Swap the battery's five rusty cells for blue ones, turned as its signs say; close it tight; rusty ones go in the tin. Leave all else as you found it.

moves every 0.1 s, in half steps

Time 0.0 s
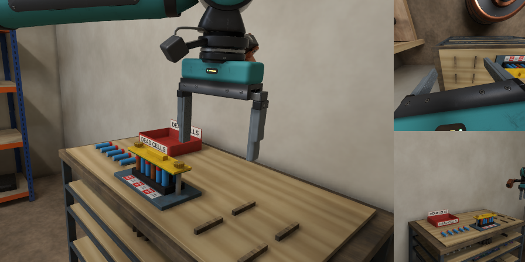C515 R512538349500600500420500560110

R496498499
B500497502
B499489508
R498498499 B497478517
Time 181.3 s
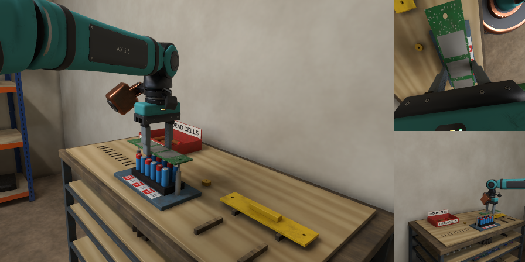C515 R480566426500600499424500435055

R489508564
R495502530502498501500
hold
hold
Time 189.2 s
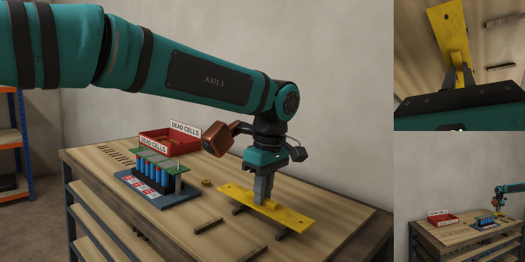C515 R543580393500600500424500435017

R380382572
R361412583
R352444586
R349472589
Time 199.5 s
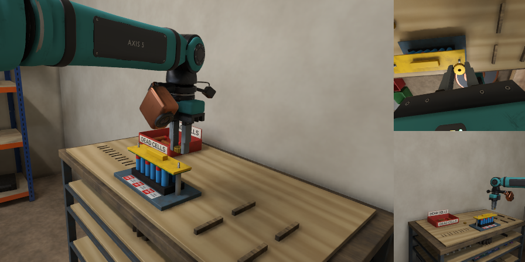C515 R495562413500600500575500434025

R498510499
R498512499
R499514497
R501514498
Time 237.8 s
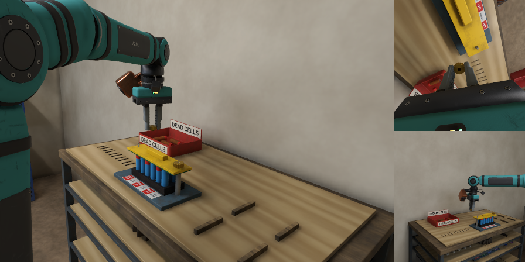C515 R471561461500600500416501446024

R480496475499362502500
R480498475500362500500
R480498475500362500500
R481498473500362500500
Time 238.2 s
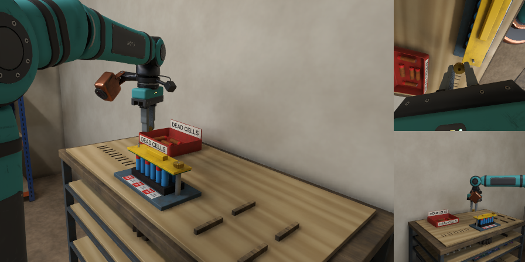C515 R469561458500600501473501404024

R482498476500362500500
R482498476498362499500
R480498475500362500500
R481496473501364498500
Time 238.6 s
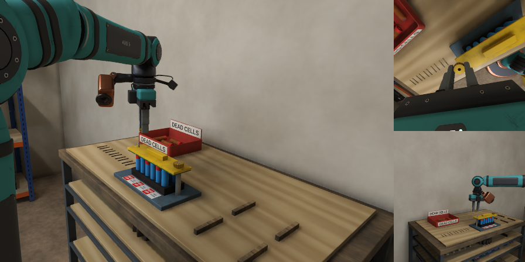C515 R466561454499600500544500410024

R482496476501370498500
R486496479501390498500
R488498484498414499500
R493498489498446499500
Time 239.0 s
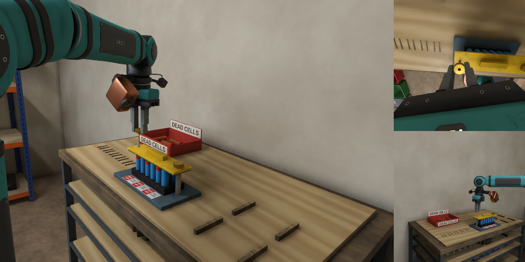C515 R463561451500600500588500453024

R496498492
hold
hold
hold
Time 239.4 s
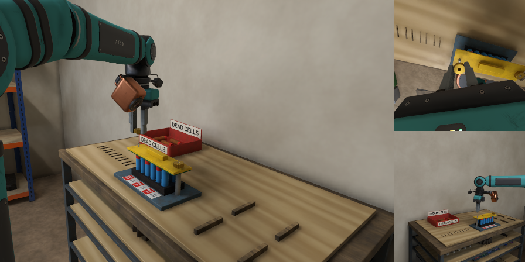C515 R463561450500600500593500464024

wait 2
R499502497
R501506498
R501510498
R501512498
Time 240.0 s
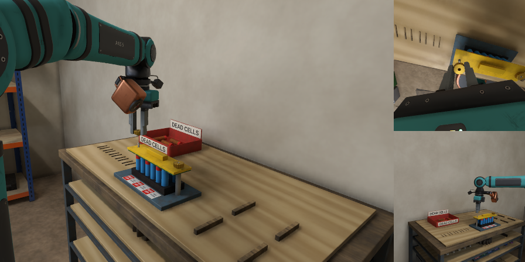C515 R463562450500600500593500464024

R501514498502498501500
R499514497
R499512497
R499512497
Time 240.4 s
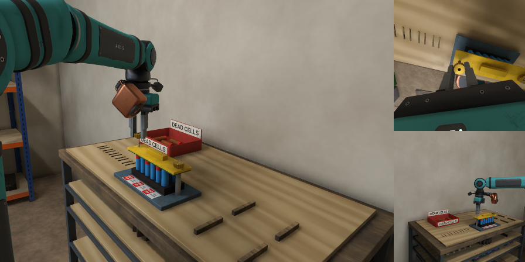C515 R463565450500600500593500464024

R501512498
R501514498
R500514500
R498514499
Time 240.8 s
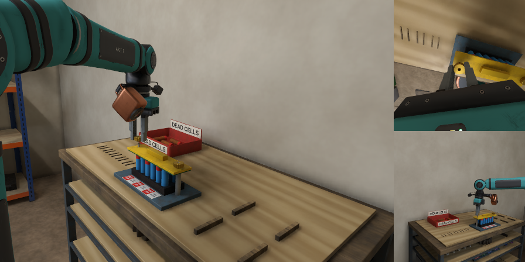C515 R463567450500600500593500465024

R498512499
R499512497
R501512498
R501514498
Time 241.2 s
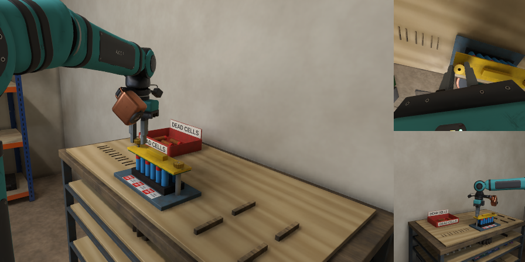C515 R463570450500600500593500465024

hold
hold
hold
hold
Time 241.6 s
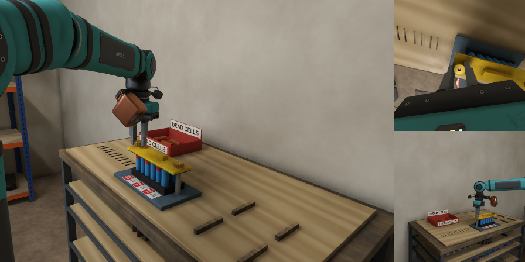C515 R463571450500600500593500465024

R499498497500546500500
R499498497500590500500
R499498497500628500500
R499498497500644500500
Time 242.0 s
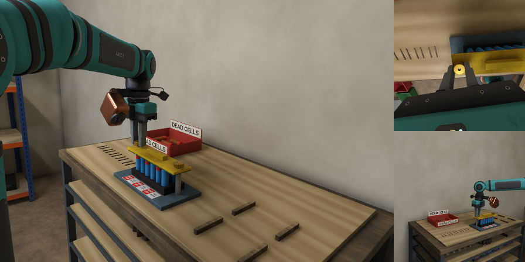C515 R463571450500600500570500428024

R499498497500650500500
R498498499500652500500
R498498499499652502500
R498498499499652502500
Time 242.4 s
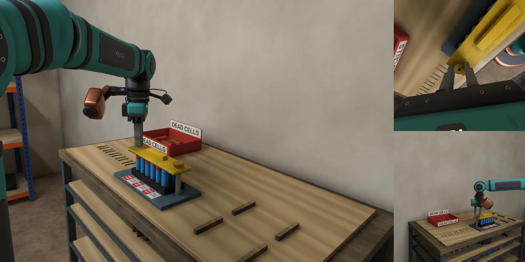C515 R463571450500600500497500400024

R498498499499652502500
R498498499499652502500
R498498499500652500500
R498498499500652500500
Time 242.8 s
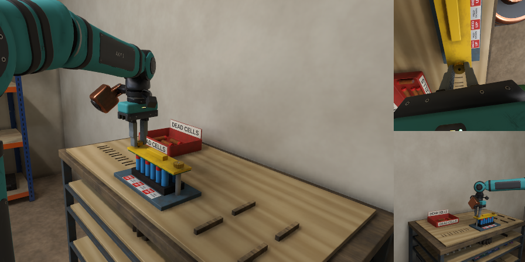C515 R463571450500600500426500432024

R498498499502652501500
R498498499502652501500
R498498499502652501500
R498498499502654501500
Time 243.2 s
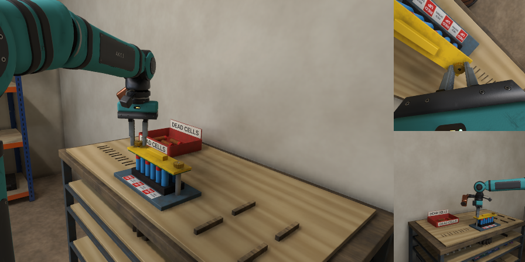C515 R463571450500600500400500506024

R498498499502654501500
R498498499500654500500
R500498500500652500500
R500498500500652500500
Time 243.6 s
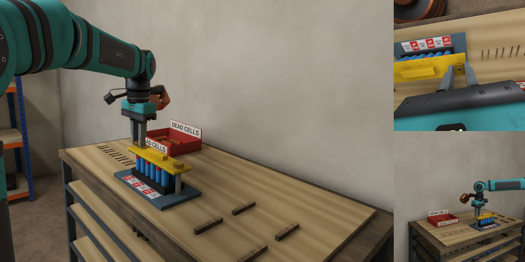C515 R463571450500600500435500576024

R500498500502652501500
R500498500500652500500
R500498500500652500500
R500498500500652500500
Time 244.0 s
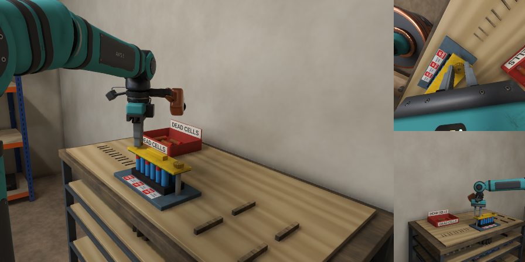C515 R463571450500600500510500600024

R500498500500652500500
R500498500500652500500
R500498500500654500500
R500498500500654500500
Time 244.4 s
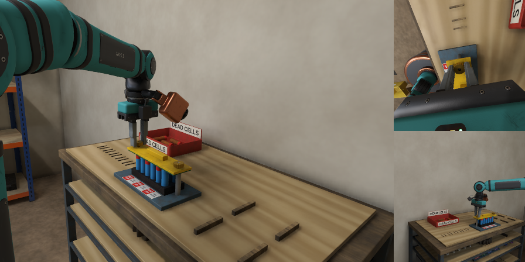C515 R463571450500600500578500562024

R500498500500652500500
R501498498500624500500
R501498498500582500500
hold
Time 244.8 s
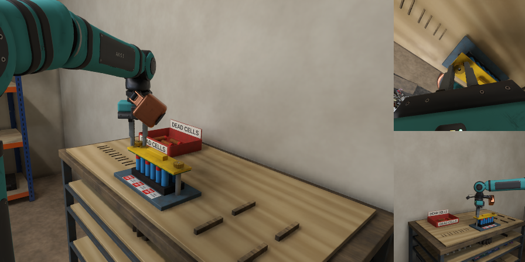C515 R463571450500600500600500505024

hold
hold
hold
R498498499500492500511
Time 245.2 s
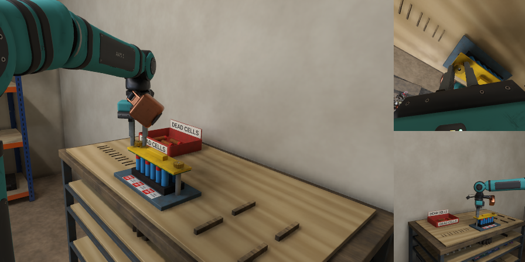C515 R463571450500600500600500501025

R499498497500454500500
R499498497500410500500
R501498498500374500500
R501498498502356501500
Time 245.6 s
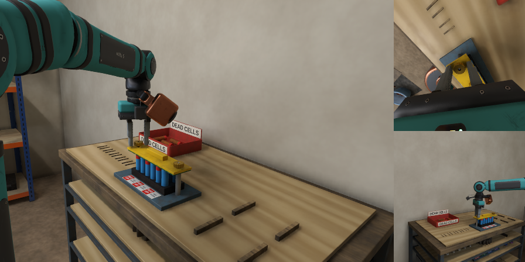C515 R463571450500600500590500544035

R501498498502350501500
R499498497503346499500
R499498497503346499500
R499498497501346498500
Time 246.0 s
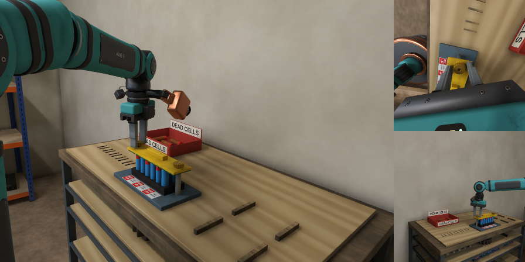C515 R463571450500600500531500595035

R501498498501346498500
R501498498500346500500
R501498498502346501500
R499496497502346501500
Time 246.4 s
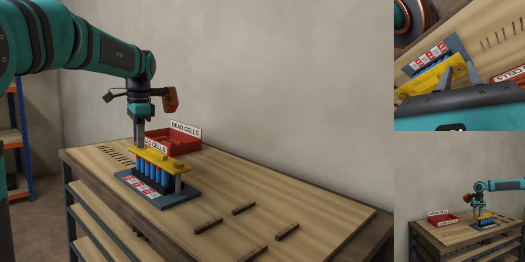C515 R463571450500600500452500588035

R499496497502346501500
R499496497502344501500
R501498498500344500500
R501498498500346500500
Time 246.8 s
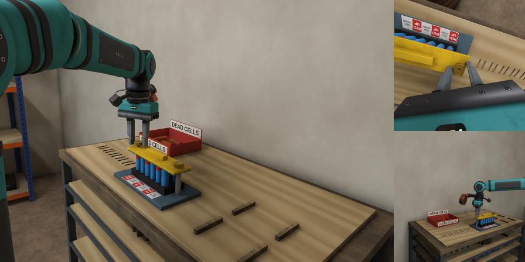C515 R463571450500600500403500525035

R501498498500346500500
R500498500500346500500
R501498498502346501500
R501498498500346500500
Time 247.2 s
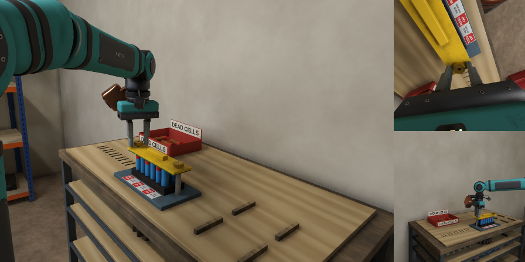C515 R463571450500600500415500447035

R499498497500346500500
R499498497500346500500
R498498499500346500500
R501498498500346500500
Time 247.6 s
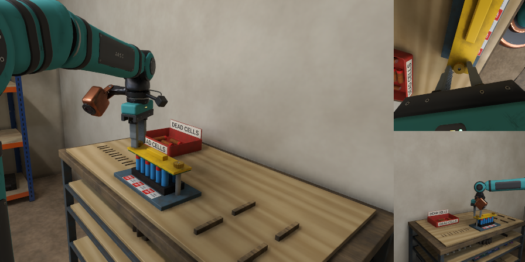C515 R463571450500600501480501402035

R501498498500344500500
R501498498498346499485
R501498498498402499500
R500498500498490499500
